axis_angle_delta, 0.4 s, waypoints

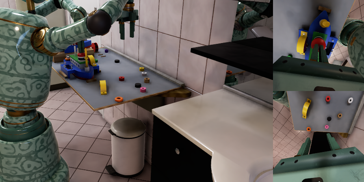R 458 -381 1070, 0 -1 -100, 98 17 0, 55. L 393 -12 926, 0 0 -100, -99 11 0, 6. Base. Camera -289 -1381 1331, 58 71 -40, 78 -62 2

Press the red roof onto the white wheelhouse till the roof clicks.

right position: 0.0 0.0 0.0
left position: 0.0 0.0 -1.3; gripper: 0.8
base: 0.0 0.0 0.0
